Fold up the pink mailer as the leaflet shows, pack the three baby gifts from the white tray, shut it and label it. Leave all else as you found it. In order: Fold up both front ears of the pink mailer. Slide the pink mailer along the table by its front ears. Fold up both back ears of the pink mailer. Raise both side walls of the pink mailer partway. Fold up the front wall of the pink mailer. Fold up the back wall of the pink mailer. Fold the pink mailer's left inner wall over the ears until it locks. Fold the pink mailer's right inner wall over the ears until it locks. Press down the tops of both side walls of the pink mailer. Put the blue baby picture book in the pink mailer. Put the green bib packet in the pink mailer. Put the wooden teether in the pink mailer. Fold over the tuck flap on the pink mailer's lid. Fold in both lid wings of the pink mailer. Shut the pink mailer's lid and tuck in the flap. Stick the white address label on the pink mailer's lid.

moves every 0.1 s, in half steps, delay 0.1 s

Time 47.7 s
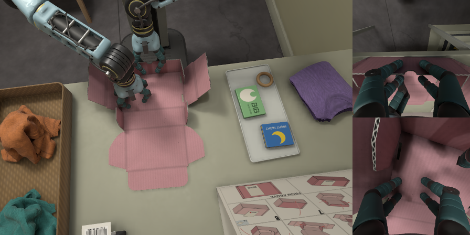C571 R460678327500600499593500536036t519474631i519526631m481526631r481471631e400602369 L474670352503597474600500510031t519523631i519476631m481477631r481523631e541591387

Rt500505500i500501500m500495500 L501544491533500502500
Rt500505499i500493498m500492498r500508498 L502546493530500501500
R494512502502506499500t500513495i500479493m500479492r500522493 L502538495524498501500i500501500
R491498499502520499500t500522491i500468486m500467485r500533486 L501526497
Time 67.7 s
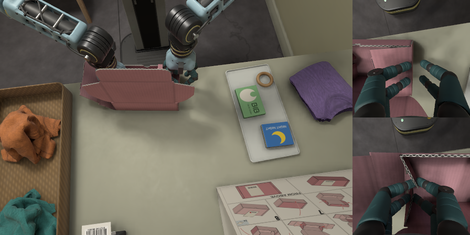C571 R448672335501600499600499499000t518502624i519516630m481507627r481492628e384596370 L498664338495600492600505497015t519525631i519494621m481492623r481525631e554591393

L508502493i500463513m500465512
L507504491500500506500i500459512m500461511
R507504497500500500500 Li500463507m500466506
Li500466504m500469503
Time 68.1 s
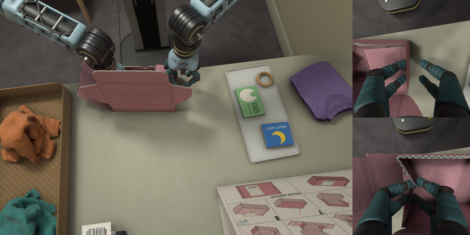C571 R447672334500600500600500499000t518502624i519516630m481506627r481491628e383596370 L499662337492599493600508497026t519524631i519481629m481480631r481524631e555589394

Lm500471502
Li500470502
hold
Lt500501500i500470501m500476500r500501500
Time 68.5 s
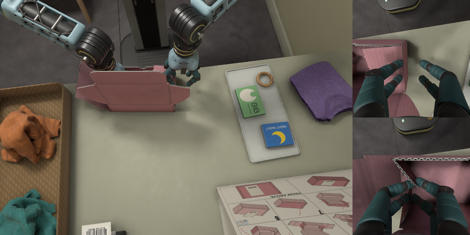C571 R447672335500600500600500500000t517501624i519515630m481506627r481490628e383596370 L499662337492599492600508497031t519524631i519477631m481473633r481524631e555589394

L494518502t500506500i500464499m500471498r500506500
L501516504i500463498m500473497
L510510503502500499500i500461498m500482497
L513506501501500502500i500461497m500495498r500502500
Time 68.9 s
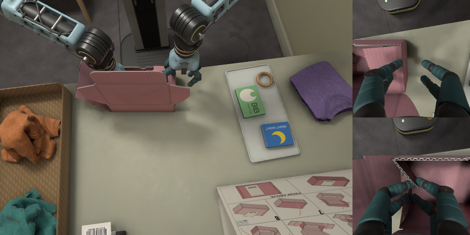C571 R447672334501600500600499500000t517501624i519515630m481506627r481490628e383596370 L500662337492599493600508497038t519529631i519474631m481450632r481529631e556589394

R508504499 L511496502500500511500i500463497m500503500
L506486500500500522500m500510501
L498474501501500530500m500515501
L494470500500500532500i500485497m500518500
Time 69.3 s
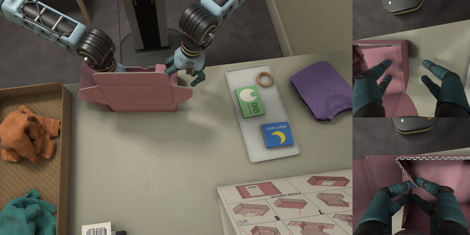C571 R448672334501600500600499500000t517502624i519516630m481506627r481491628e383596370 L502661337484599494599516496067t519530631i519446631m481451631r481530631e559590397

L492472501500502528500i500500499m500515500
Li500509502m500511500
Li500515503
Li500519502
